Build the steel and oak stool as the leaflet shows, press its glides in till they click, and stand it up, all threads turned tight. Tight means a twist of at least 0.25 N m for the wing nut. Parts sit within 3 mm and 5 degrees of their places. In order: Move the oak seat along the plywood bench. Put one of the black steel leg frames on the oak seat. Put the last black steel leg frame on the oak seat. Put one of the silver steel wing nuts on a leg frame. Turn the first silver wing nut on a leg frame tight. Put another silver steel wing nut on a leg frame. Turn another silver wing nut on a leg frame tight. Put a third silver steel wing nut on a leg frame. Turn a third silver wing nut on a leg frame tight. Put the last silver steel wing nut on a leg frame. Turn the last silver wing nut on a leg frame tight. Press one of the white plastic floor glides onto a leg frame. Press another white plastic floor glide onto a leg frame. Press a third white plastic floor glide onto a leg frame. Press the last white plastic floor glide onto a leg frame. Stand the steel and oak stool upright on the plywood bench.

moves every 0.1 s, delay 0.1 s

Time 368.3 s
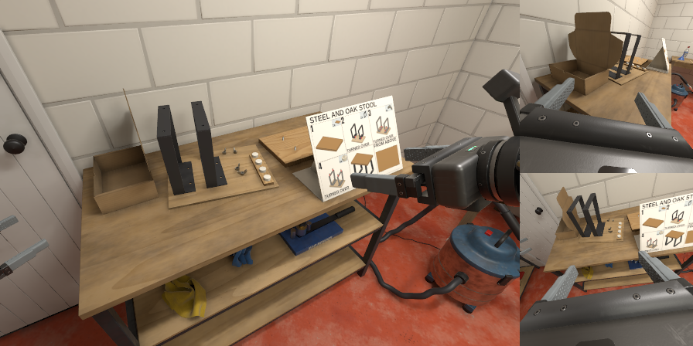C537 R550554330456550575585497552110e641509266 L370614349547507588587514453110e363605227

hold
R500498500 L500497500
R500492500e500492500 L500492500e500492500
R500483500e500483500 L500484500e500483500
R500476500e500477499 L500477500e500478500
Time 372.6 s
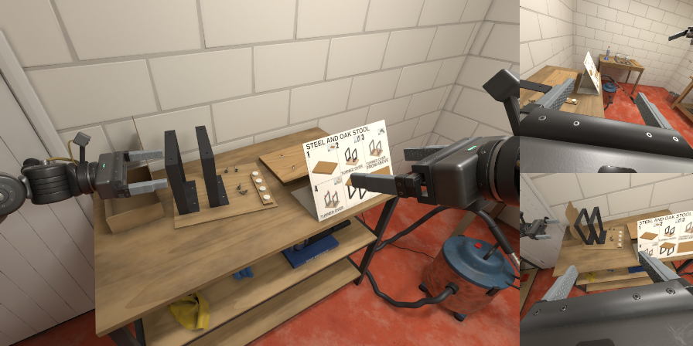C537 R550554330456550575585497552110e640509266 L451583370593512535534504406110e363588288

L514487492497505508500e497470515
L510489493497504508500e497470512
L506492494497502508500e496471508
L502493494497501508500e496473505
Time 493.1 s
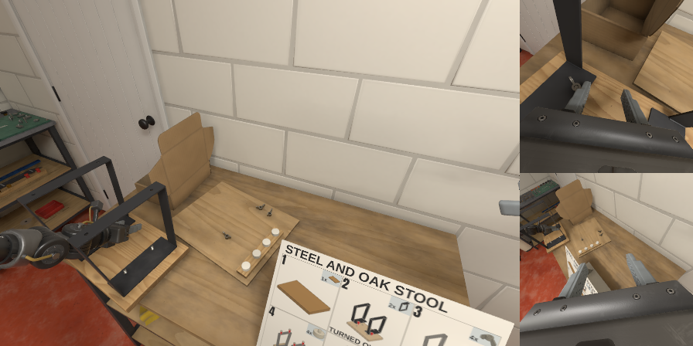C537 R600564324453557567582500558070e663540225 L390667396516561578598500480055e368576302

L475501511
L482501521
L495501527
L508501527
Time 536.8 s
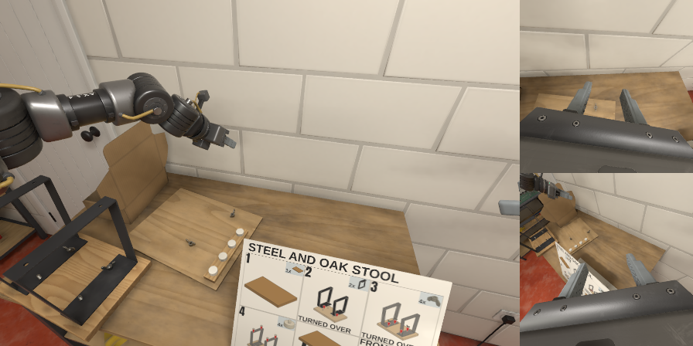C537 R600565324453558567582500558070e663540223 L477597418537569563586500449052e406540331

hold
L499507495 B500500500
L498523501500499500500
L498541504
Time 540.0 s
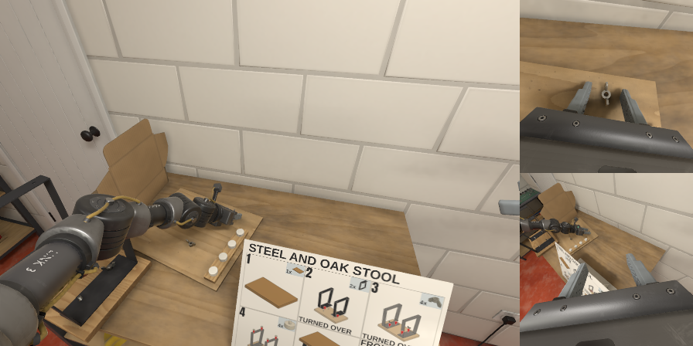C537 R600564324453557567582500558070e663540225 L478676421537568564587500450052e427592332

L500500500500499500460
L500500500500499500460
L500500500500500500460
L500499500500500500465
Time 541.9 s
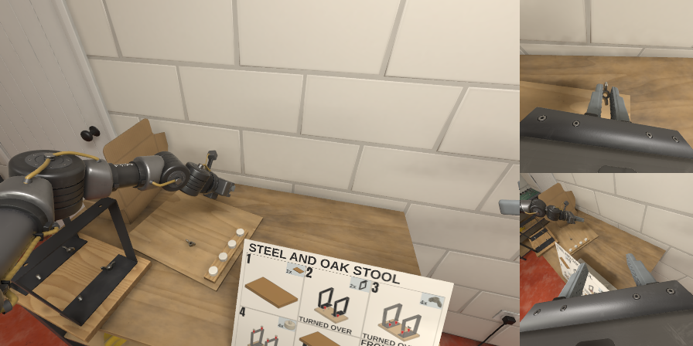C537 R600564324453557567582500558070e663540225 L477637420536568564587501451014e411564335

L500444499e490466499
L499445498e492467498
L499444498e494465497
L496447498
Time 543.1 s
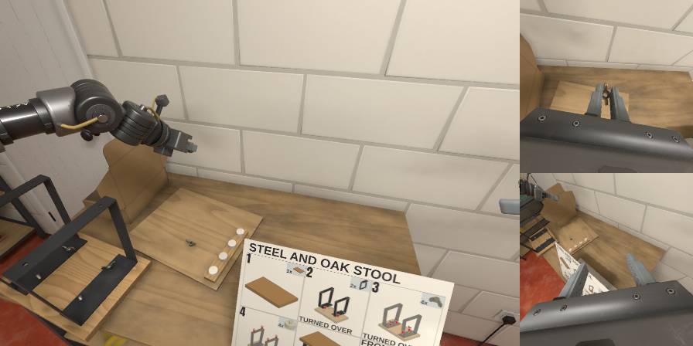C537 R600564324453557567582500558070e663540225 L447596409532567567590500457014e382542319

L448500482499497500500e466502470
L448500482500496500500e466503466
L447501482500496500500
L446500482500496500500
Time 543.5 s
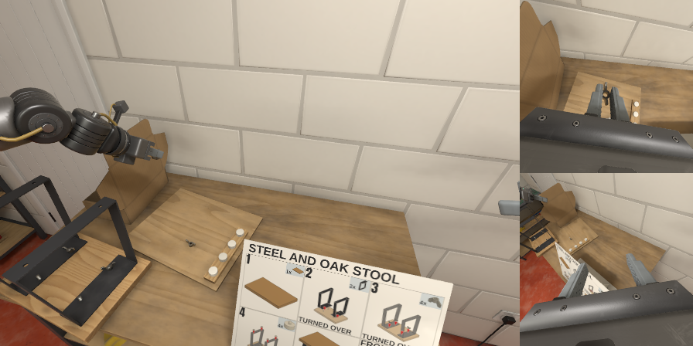C537 R600564324453557567582500558070e663540225 L425596401528568568593500462014e368544305

L446499482500496500500
L448500482500496500500
L447500482500496500500
L448500482500496500500
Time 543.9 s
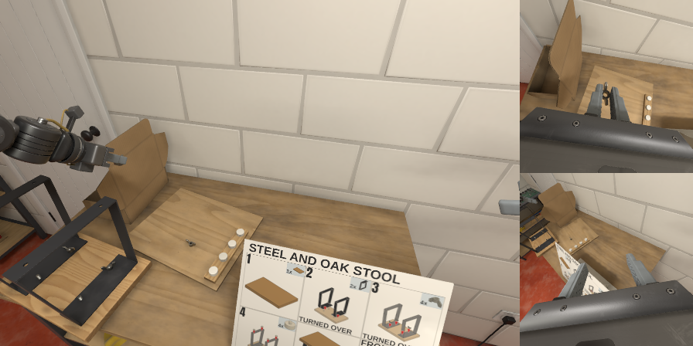C537 R600564324453557567582500558070e663540225 L402596393524568570595500467014e357548290

L449500482500497500500
L458500486500497500500
L471500491
L486500495
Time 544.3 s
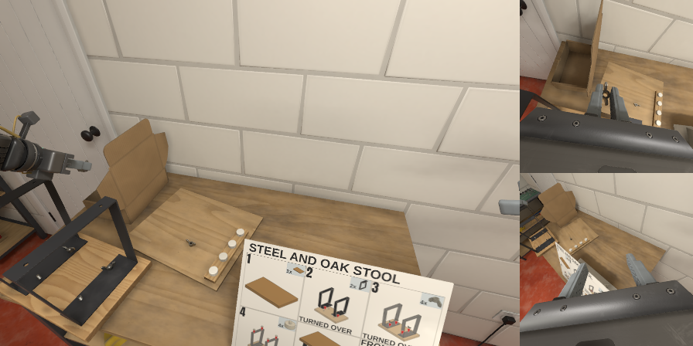C537 R600564324453557567582500558070e663540225 L385596387522567571596500471014e353551279

hold
hold
hold
L500500500
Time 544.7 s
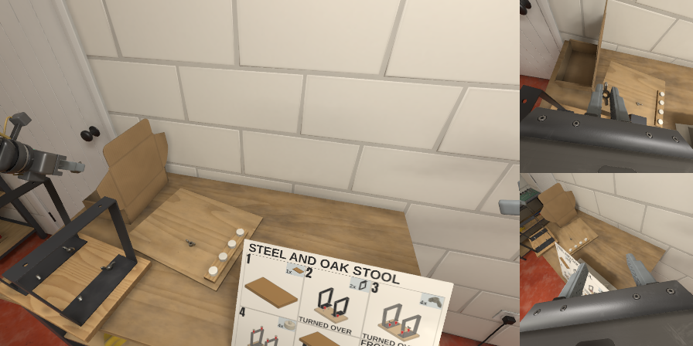C537 R600564324453557567582500558070e663540225 L384596387521568571596500471014e352551278

hold
B497500505
B489500519
R499500499 L499499498 B479499537
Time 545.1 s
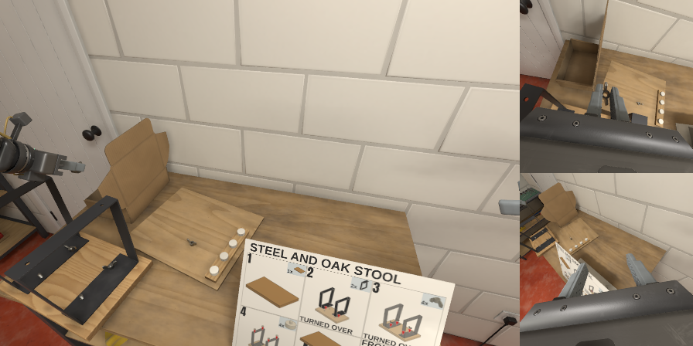C537 R600564324453557567582500558070e662540224 L384597386521568570596500471014e351551277

R497498496 L496498495500499500500 B472499549
B470499549
B475499541
B485500525
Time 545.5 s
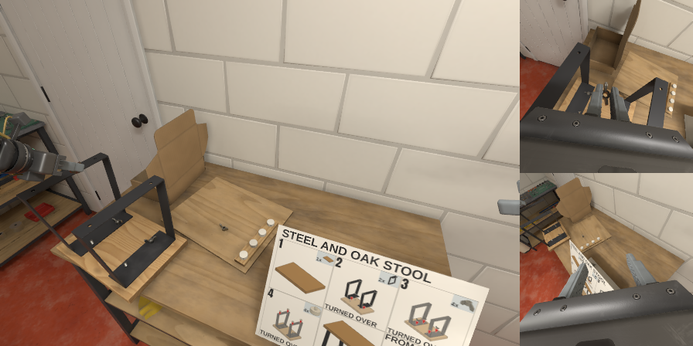C537 R600563325453557567582499558070e665540227 L384596387521568571596500472014e353551280

hold
R506504507 L507502508
hold
hold
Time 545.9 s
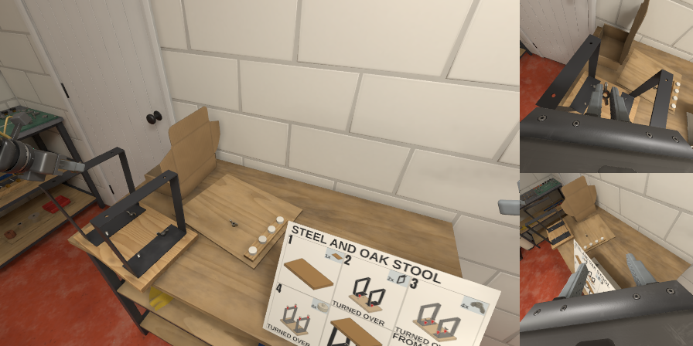C537 R600565324453557567582500557070e662540224 L383597386520568570596500472014e351551277

L497499496
hold
hold
hold
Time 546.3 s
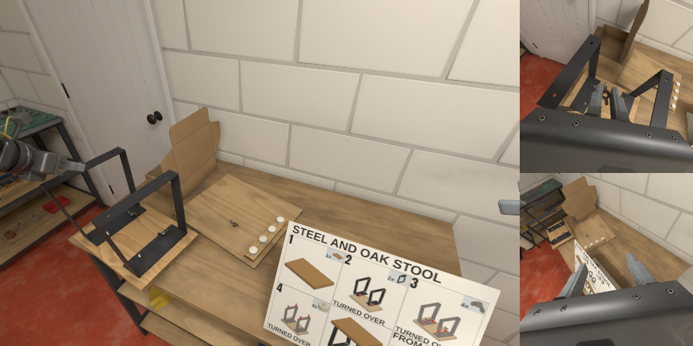C537 R600564324453557567582499558070e664540226 L384596387521568571596500472014e353551279

hold
hold
L499513499
L500529499500501500500
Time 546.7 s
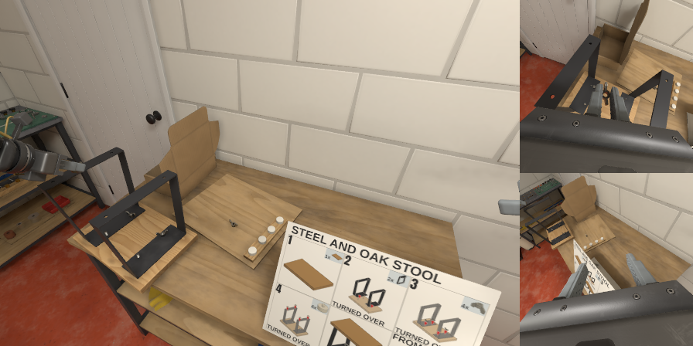C537 R600564324453557567582500558070e663540225 L384598387520568570596500472014e352551279

L501545500
L501553501
L500557501
L499557500
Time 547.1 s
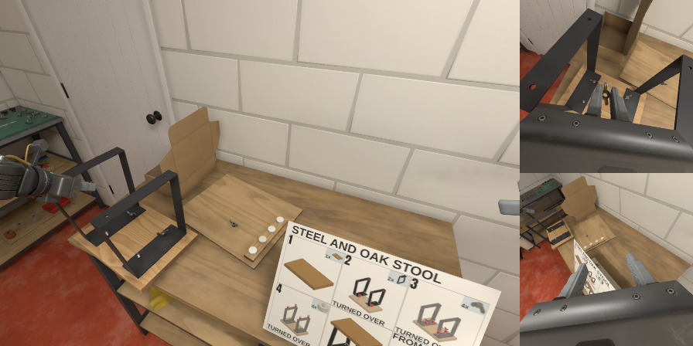C537 R600564324453557567582500558070e663540225 L384620387521568570596500471014e353555280

L500557499
L499557499501499500500
L498551499501497500500e508513516
L496545499500494500500e509512516
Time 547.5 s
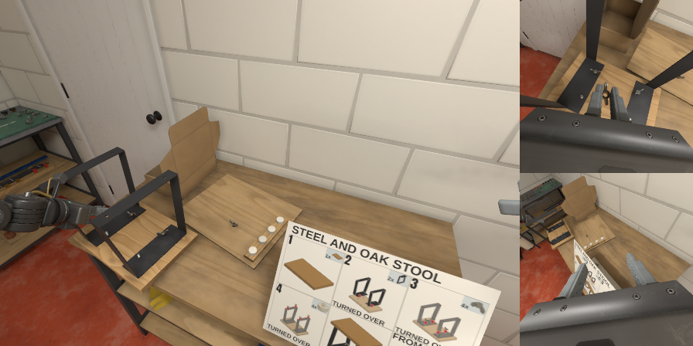C537 R600564324453557567582500558070e663540225 L384643387520568571596500473014e356561287

L492533499500488500500
L488524496500484500500
L487518495500482500500
L486517496500480500500
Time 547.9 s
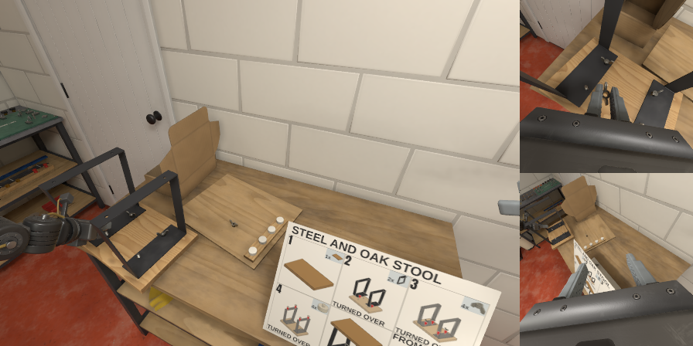C537 R600564324453557567582500558070e663540225 L379655386505568573600500493014e358566291

L486516497500480500500
L487516497500481500500
L490513497500485500500
L492508497500489501500
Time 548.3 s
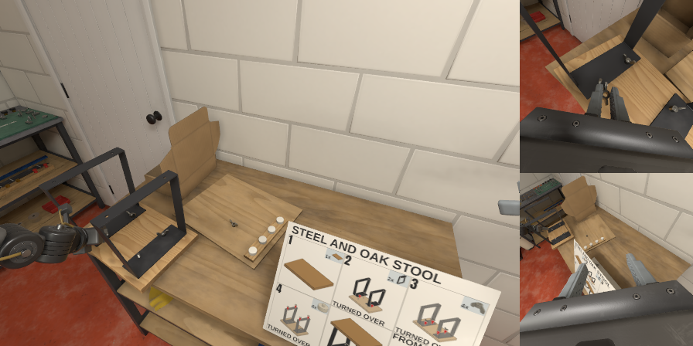C537 R600564324453557567582500558070e663540225 L374661384486568572598499520014e361569294

L496504498
hold
hold
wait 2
L497502509
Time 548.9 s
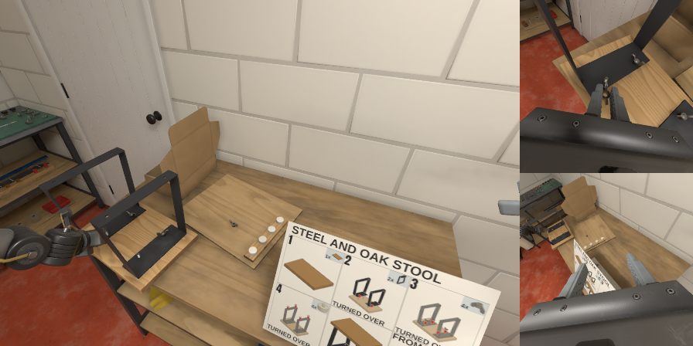C537 R600564324453557567582500558070e663540225 L373663384482568571597500525014e361570295

L495504519
L494505524
L495505522500501500500e512504516
L497506515
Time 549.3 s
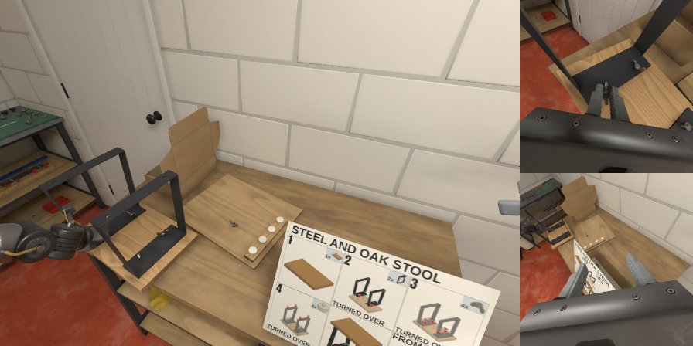C537 R600564324453557567582500558070e663540225 L371664392482568571597500524014e366572300

L498506509
L499504503
hold
L500500500
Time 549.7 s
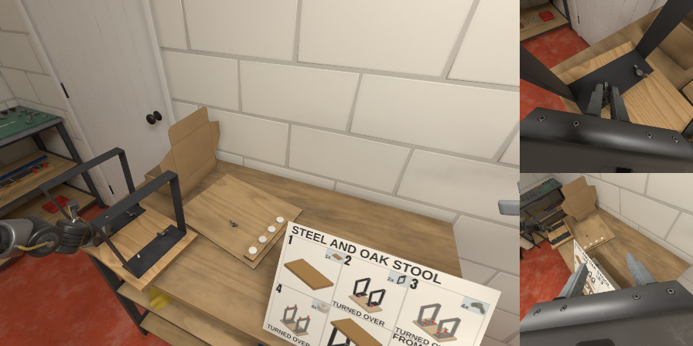C537 R600564324453557567582500558070e663540225 L370666395483568571597500524014e368574303

hold
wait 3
L499502499
L499504500
L500504500
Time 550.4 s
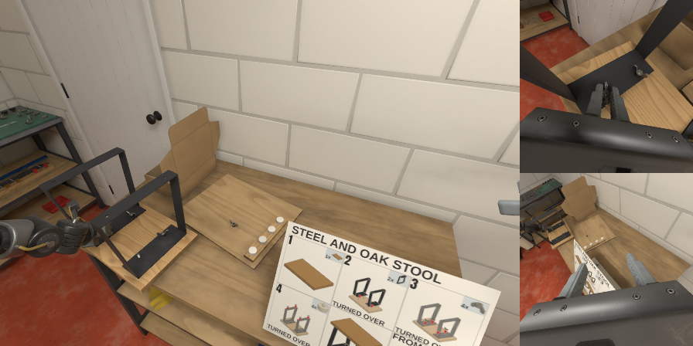C537 R600564324453557567582500558070e663540225 L370667395483568571597500524014e368574303

L500504500
L500504499
L500505499
L499505499
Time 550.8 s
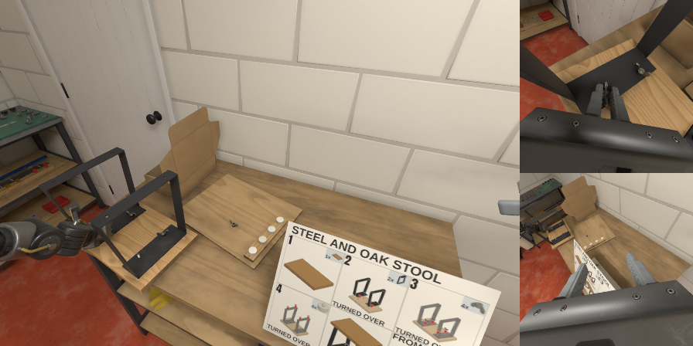C537 R600564324453557567582500558070e663540225 L370669395483568572597500524014e369575303

L499505499
L500500500
L500500499
hold
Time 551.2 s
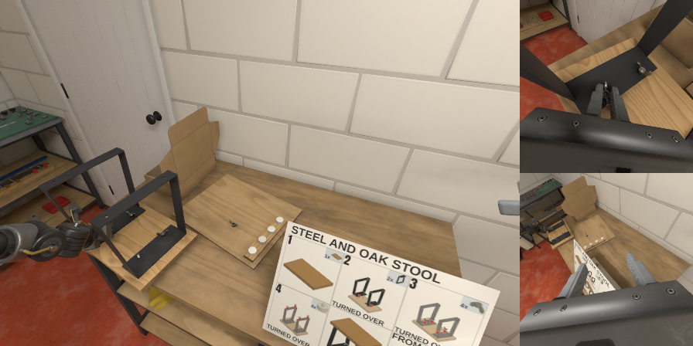C537 R600564324453557567582500558070e663540225 L370670395483568572597500524014e369576304

hold
hold
hold
L499500499499500500540
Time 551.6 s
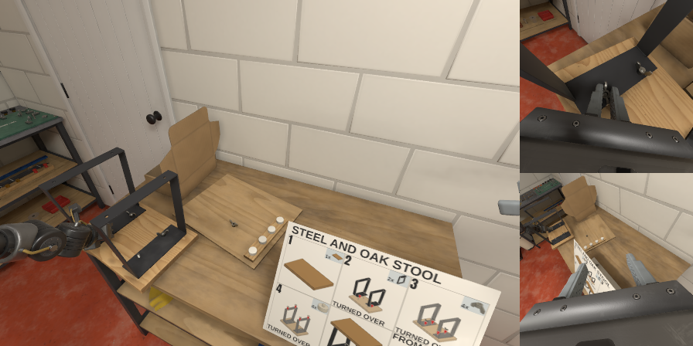C537 R600564324453557567582500558070e663540225 L370670395483568572597500524014e369576303

L499500499499500500540
L499500499500500500540
L500499500500500500529
hold
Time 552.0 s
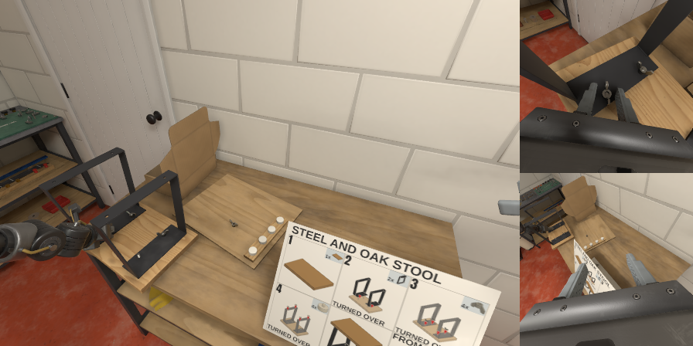C537 R600564324453557567582500558070e663540225 L370670395483568571597500523048e369576303

hold
hold
L501497503505503501500
L501494507511508502500
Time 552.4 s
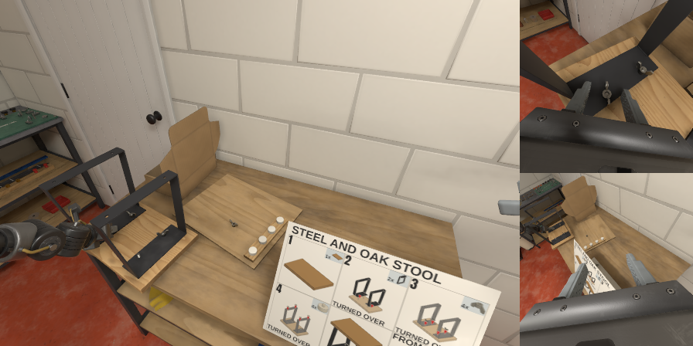C537 R600564324453557567582500558070e663540225 L370669395483568572597500523056e368576303

L505493507512509502500
L511495506509507501500
L516497511506504500500
L518499516
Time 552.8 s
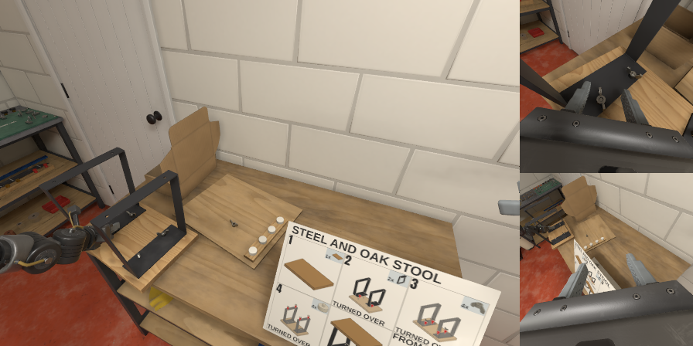C537 R600564324453557567582500558070e663540225 L372667398489557581599500513056e369578302

L522499510
L526499499
L523500485
L513501475
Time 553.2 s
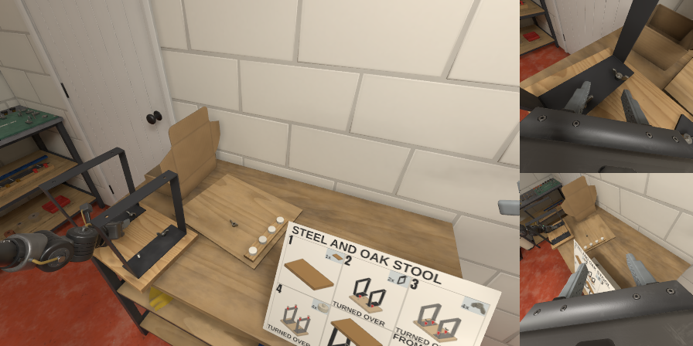C537 R600564324453557567582500558070e663540225 L382667400490555583599500512056e371580304

L499501471
L487502474
L478503484
L472502497
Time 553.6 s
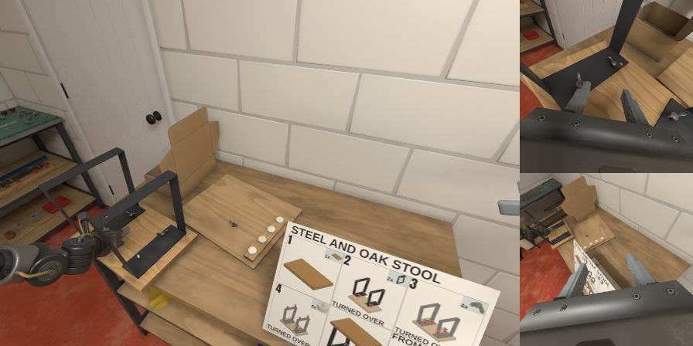C537 R600564324453557567582500558070e663540225 L380667391491555583599500511055e365578298

L475502510e502499503
L484501522e510502513
L499501528
L509501527
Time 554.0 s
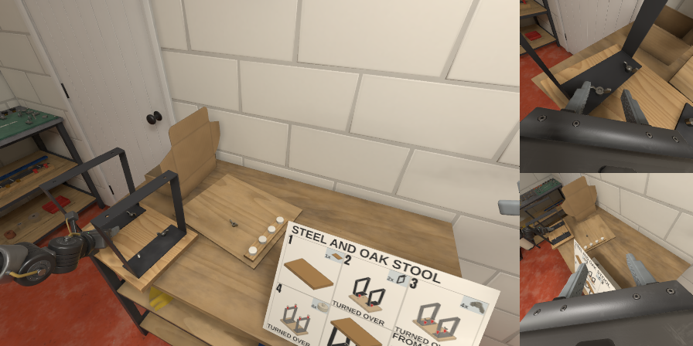C537 R600564324453557567582500558070e663540226 L373667397491555583599499511056e369579302

L521501517
L528499505
L526499489
L518500477
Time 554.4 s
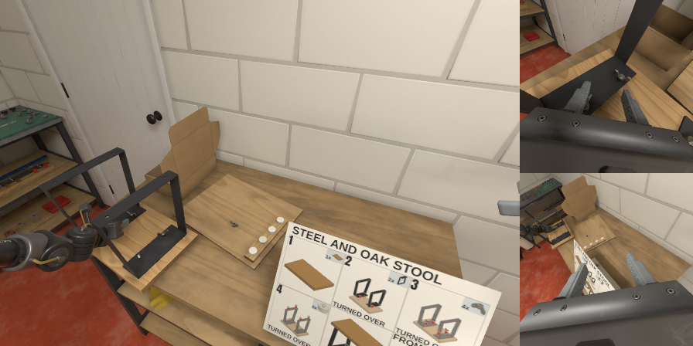C537 R600564324453557567582500558070e663540225 L381667401490555583599500512056e371580305

L505501471
L495502472
L483503479
L474502490
